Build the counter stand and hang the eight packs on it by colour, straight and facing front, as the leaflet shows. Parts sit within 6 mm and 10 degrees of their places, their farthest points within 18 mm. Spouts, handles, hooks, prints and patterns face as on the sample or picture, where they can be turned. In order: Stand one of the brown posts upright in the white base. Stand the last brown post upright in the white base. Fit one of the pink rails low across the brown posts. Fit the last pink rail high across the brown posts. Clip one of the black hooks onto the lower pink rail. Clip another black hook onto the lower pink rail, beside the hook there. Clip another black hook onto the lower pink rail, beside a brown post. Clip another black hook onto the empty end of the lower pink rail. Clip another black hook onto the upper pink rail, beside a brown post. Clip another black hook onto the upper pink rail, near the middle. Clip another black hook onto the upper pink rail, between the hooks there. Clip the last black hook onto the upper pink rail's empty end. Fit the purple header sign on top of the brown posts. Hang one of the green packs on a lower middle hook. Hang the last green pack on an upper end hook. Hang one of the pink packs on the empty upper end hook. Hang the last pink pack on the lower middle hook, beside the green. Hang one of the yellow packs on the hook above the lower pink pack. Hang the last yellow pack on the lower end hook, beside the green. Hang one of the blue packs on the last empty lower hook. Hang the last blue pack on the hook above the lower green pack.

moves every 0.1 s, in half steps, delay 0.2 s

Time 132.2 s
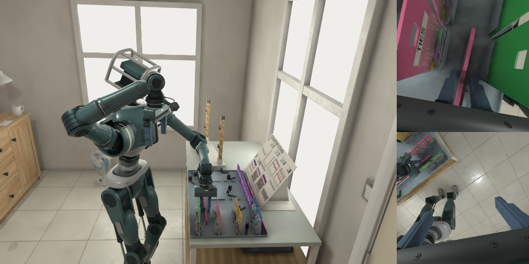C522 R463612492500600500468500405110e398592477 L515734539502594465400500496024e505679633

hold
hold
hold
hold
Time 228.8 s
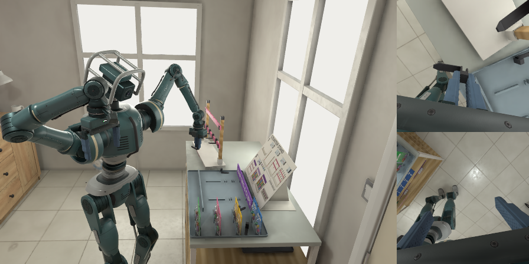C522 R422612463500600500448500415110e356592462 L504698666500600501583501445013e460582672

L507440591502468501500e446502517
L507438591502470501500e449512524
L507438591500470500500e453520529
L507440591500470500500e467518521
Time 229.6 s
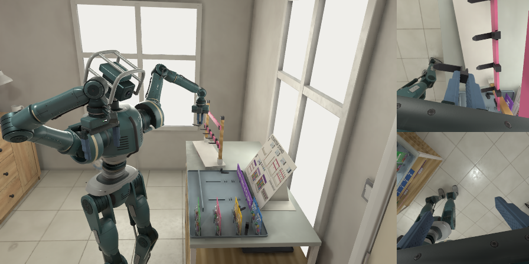C522 R422612463500600500448500415110e356592462 L507672705499600501599501487013e442587681

L508440589501470498500
L510442588500472500500
L519454580500474500500e552522508
L530466567502480501500
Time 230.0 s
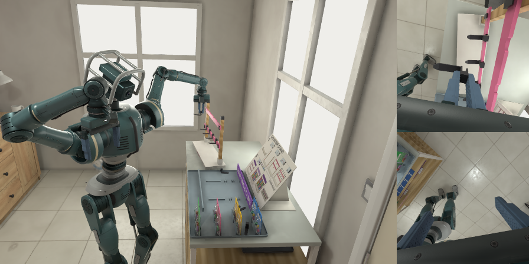C522 R422612463500600500448500415110e356592462 L508659724499600501599501510013e447591683

L538480549503488499500
L538492530503492499500
L531500515
L522502507
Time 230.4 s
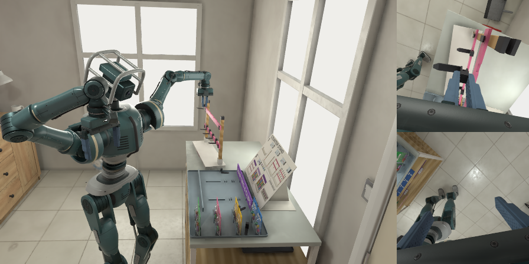C522 R422612463500600500448500415110e356592462 L516654735499600501598501521013e459598685

hold
hold
L500500500
hold
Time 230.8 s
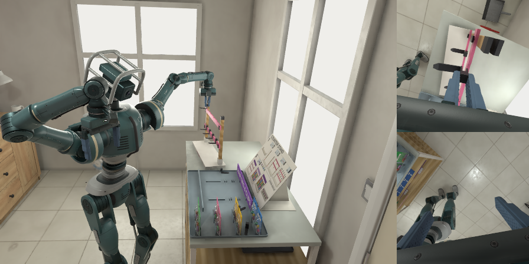C522 R422612463500600500448500415110e356592462 L518654735499600502598501521013e463600685

hold
L502504501
L502508501498500499500
L504514501
L506518502
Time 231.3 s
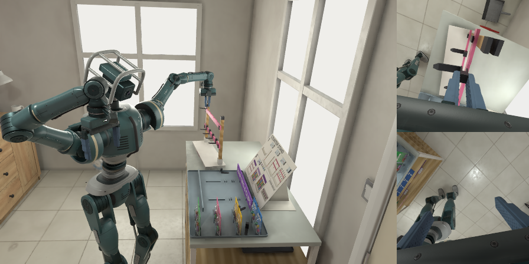C522 R422612463500600500448500415110e356592462 L519655736499600502598500521013e463601685

L508518503
L508512503
L508506503
L506504502
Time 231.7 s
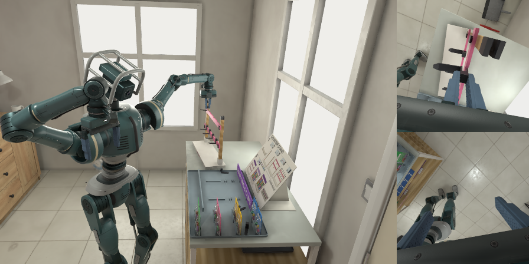C522 R422612463500600500448500415110e356592462 L520658736499600501598500521013e464603685

L504506501
L503510499
L501514498
L498516499
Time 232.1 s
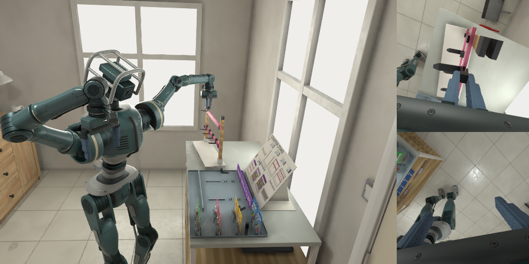C522 R422612463500600500448500415110e356592462 L521660736499600501598500521012e465604686

L497514501
L499510502
hold
hold
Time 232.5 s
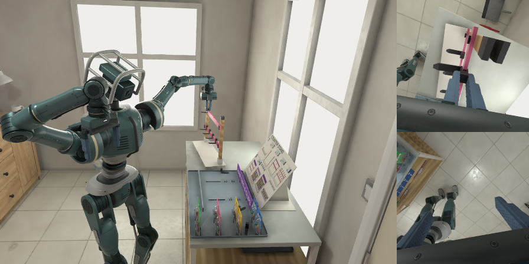C522 R422612463500600500448500415110e356592462 L521663736499600501598500521012e465605686

hold
L500502500499500502511
hold
hold
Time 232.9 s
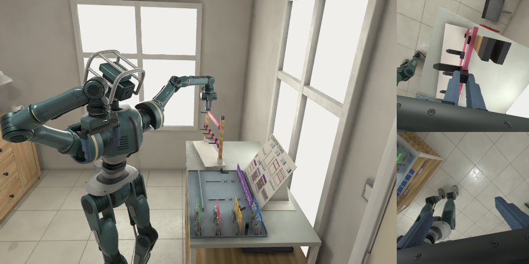C522 R422612463500600500448500415110e356592462 L521663736499600501598501521015e465605686

hold
L500498500
L500494500
L500488500
L494478498e497484493
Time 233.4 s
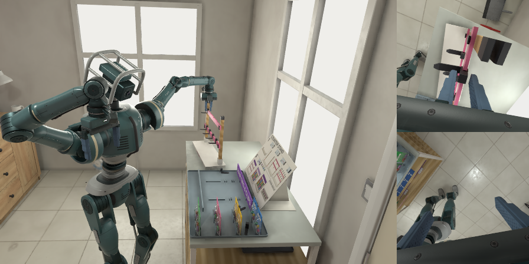C522 R422612463500600500448500415110e356592462 L521663736499600501598501521023e465605686

L486468496e488476492
L472462489500498500500e469464492
L460464476500496500511e451452491
L455468459500492500500e436444489
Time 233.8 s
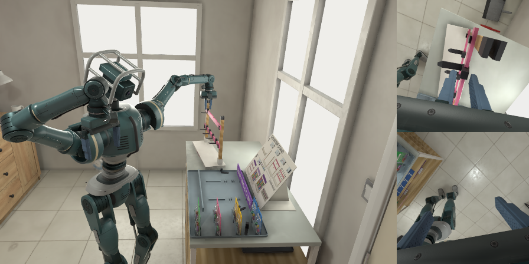C522 R422612463500600500448500415110e356592462 L519658735499600501598501521023e462600685

L459472439499488502500e426452489
L472478419499482504500e432466491
L487480403499476504500e445476493
L499484396499474504500e457488496
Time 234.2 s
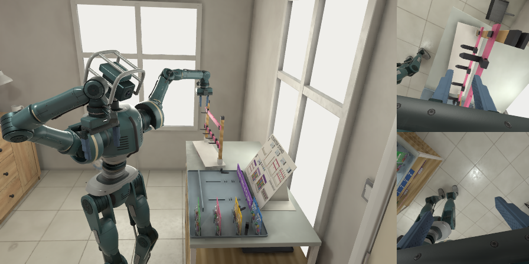C522 R422612463500600500448500415110e356592462 L510651725498600501596501528034e447590683

L504486392499474504500e469500504
L507488395499472504500e481514511
L511490395500472507500e496522517
L514494395500472507500e510516511
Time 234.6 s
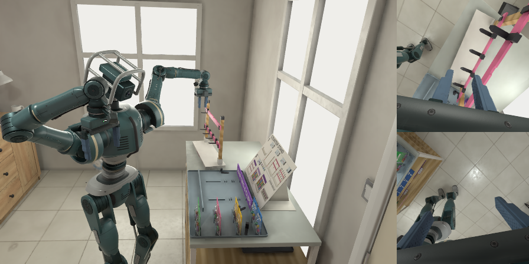C522 R422612463500600500448500415110e356592462 L510648703495600501589504546034e440589683

L516498396501472506500e518508505
L517502394499472504500e528506501
L520506396499472504500e538498494
L524514398501472506500
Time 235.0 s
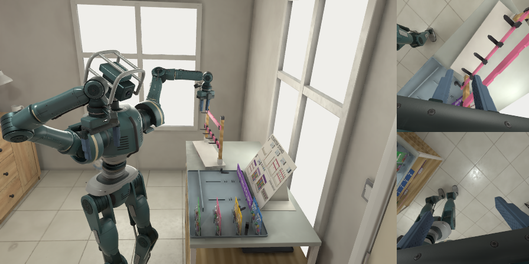C522 R422612463500600500448500415110e356592462 L513647681491600502577506563034e443592684

L527522401502472504500
L529532404502472504500
L531542413502472504500
L533556424501472506500e570498474
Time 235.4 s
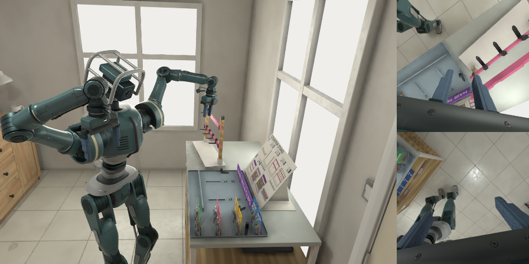C522 R422612463500600500448500415110e356592462 L518650660488599502563506578034e455589680

L534568437502472504500
L536582452502474504500
L536590466502474504500
L538596482502474504500e566532479
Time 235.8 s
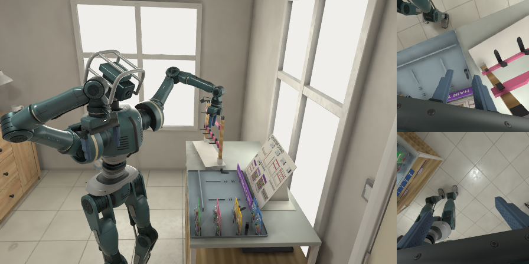C522 R422612463500600500448500415110e356592462 L525663644484599502546505589034e470591675

L538598489503476502500
L537600495503476502500
L535596501503478502500
L534590506503480502500
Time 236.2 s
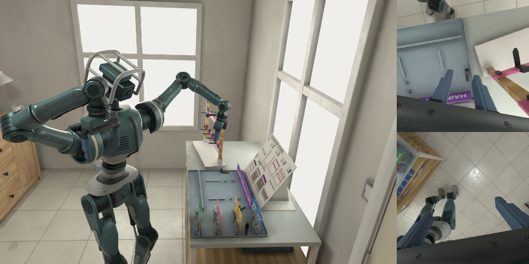C522 R422612463500600500448500415110e356592462 L532683640481598502529504596034e484599670

L533586508503480502500e549540472
L532580506504482501500
L530572505504484501500
L526566508503486502500
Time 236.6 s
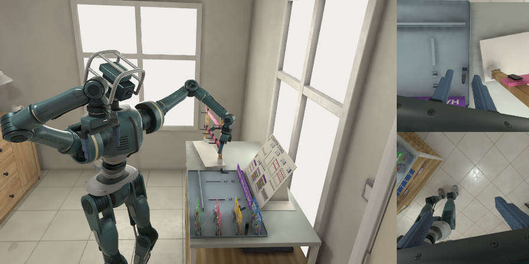C522 R422612463500600500448500415110e356592462 L539703641478598502514502599034e495608665

L522554507502488501500
L517538504502492501500
L509522501
L504510501501498498500
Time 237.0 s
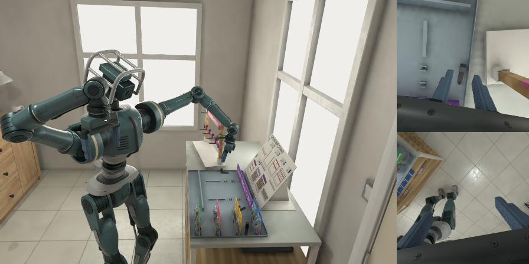C522 R422612463500600500448500415110e356592462 L544715642477597502504499600034e501616659

hold
hold
L500504500
L497512501
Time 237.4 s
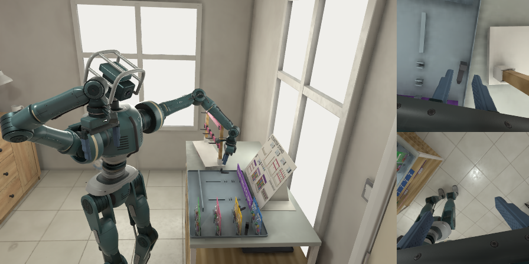C522 R422612463500600500448500415110e356592462 L545717642477597502503499600034e502617659

L496522499
L493532500
L492538502
L490538501
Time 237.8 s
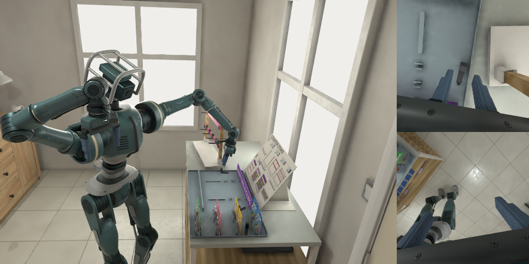C522 R422612463500600500448500415110e356592462 L544721642477597502503499600034e503619658

L493532500
L496524499
L497516501
L498508499
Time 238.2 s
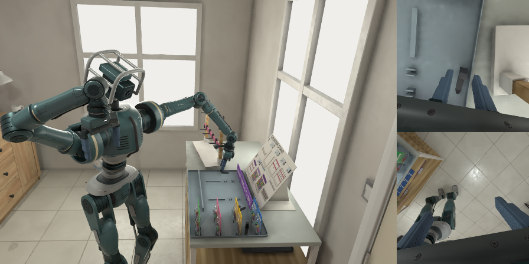C522 R422612463500600500448500415110e356592462 L543728643477597502503499600034e504622657

hold
hold
L500500500500500500466
hold
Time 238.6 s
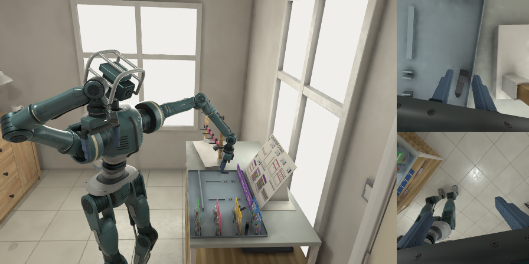C522 R422612463500600500448500415110e356592462 L542730642477597502503499600034e504623657

hold
hold
hold
hold
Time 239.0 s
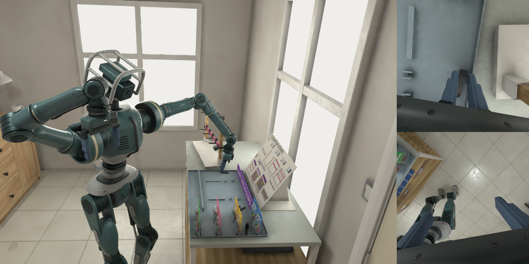C522 R422612463500600500448500415110e356592462 L542730642477597502503499600016e504623657

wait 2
L500492500
L500484500
L500472500500504500500
L500462500497510501500
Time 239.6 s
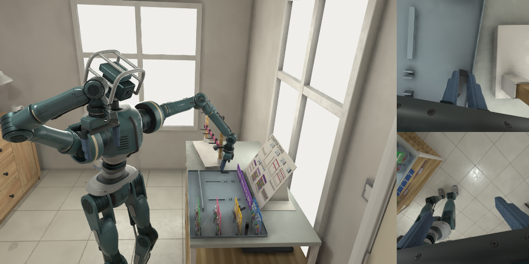C522 R422612463500600500448500415110e356592462 L542728642477597502503499600015e504622658

L497460501496518499500e485478516
L497462501494526498500e485474512
L497464501495532497500e485480516
L498468499495536497500
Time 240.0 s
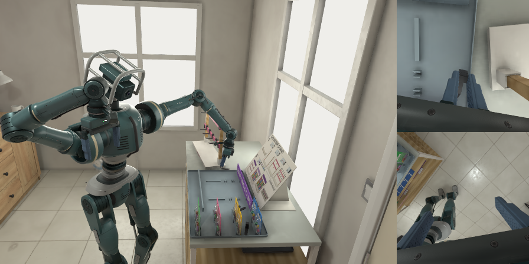C522 R422612463500600500448500415110e356592462 L542720643478598502515502599015e501617661

L498470499492536497500
L496468499492536497500
L496466499493536496500
L496466499495536497500
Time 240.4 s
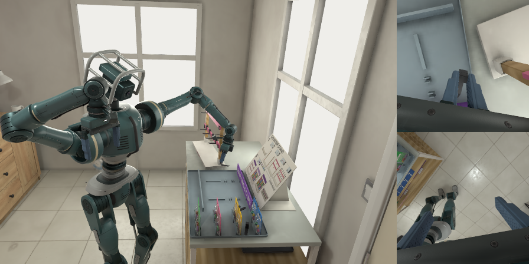C522 R422612463500600500448500415110e356592462 L542713642481598502541506591015e497615666

L495464497495538497500
L494462498494538498500e480488516
L494460498494536498500
L494458498495536497500
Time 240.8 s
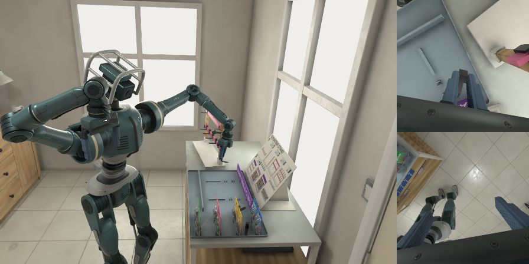C522 R422612463500600500448500415110e356592462 L541706642484599502564509576015e492613670

L494456498495538497500
L493456500495538497500
L491456499495536497500
L491454499497536498500e478484512
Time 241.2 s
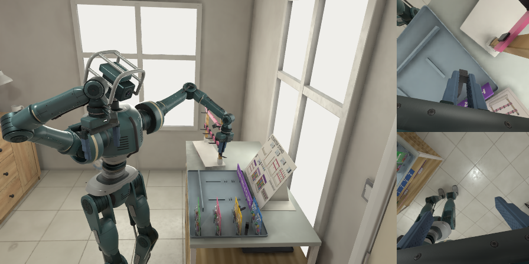C522 R422612463500600500448500415110e356592462 L539696642486599502583510555015e487611674

L491450499497538498500e480480508
L491448499497538498500
L490450501497536498500
L492450502498536496500
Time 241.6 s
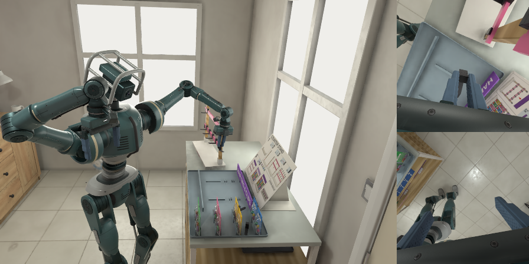C522 R422612463500600500448500415110e356592462 L538686641489599503595510530015e482608677

L490450501498538496500
L489446502497538498500
L488446504497536498500e476482508
L488446507498536496500e474480507
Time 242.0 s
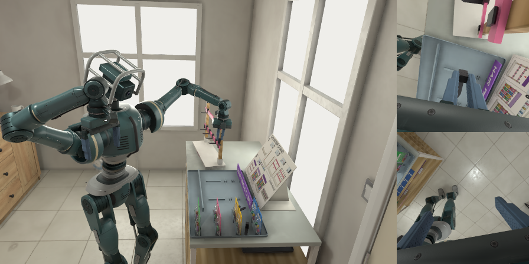C522 R422612463500600500448500415110e356592462 L536675642492600503600508503015e477606680

L486446510498538496500
L486448515499538497500
L486452522499538497500
L484454528499536497500
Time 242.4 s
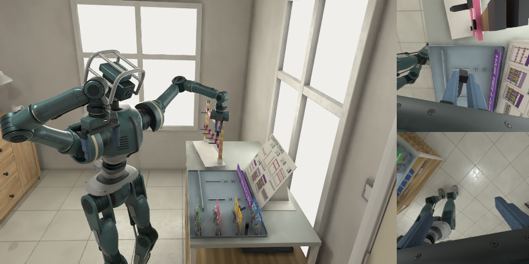C522 R422612463500600500448500415110e356592462 L533663644495600503597505475015e472603682

L482456534499536497500
L481458540499538497500
L482466546499538497500e461494512
L483474551499538497500
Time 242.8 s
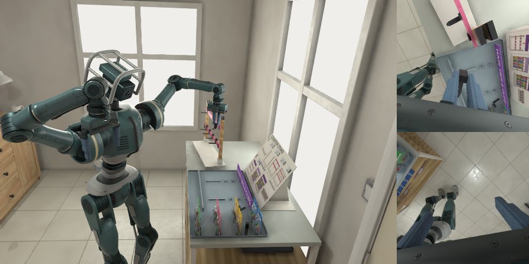C522 R422612463500600500448500415110e356592462 L529654651498600503586503450015e464602685

L482482560501538498500
L482490567502538497500
L483496570502538497500
L483498570502538497500
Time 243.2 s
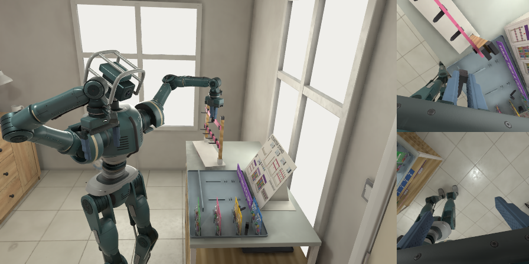C522 R422612463500600500448500415110e356592462 L525650663500600503569502428015e455603688

L482502572502536497500
L482506574502536497500
L483510577502538497500
L487512575502538497500e470508506
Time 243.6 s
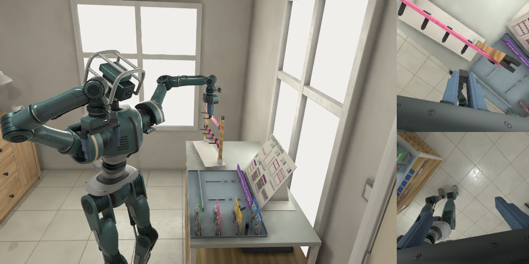C522 R422612463500600500448500415110e356592462 L521650679503600503547501412015e447606691

L497512567502532497500
L510512557503524499500
L526510541503516499500
L534510525501508498500
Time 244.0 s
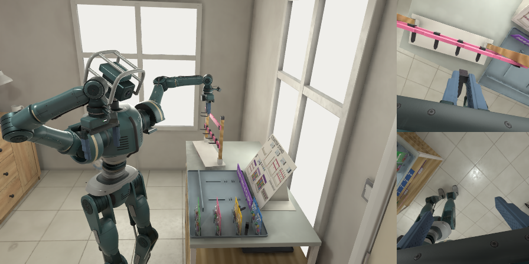C522 R422612463500600500448500415110e356592462 L520652693505600502526501403015e443608693

L530506513501504498500
L521504504
L511502502
hold
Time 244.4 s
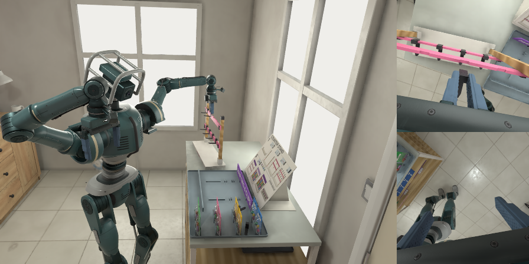C522 R422612463500600500448500415110e356592462 L526654697506600503521501402015e449610693

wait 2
L502502501
L504506501
L506512502501500503500
L509516501
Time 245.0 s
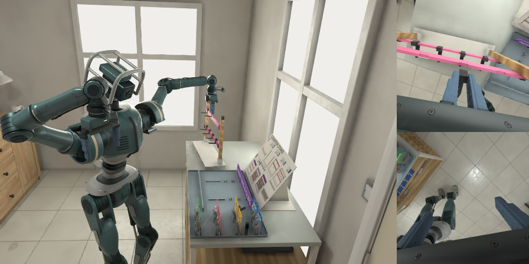C522 R422612463500600500448500415110e356592462 L527654697506600503522501402015e450610693

L511514502
L509508501
L506504502
L506504502
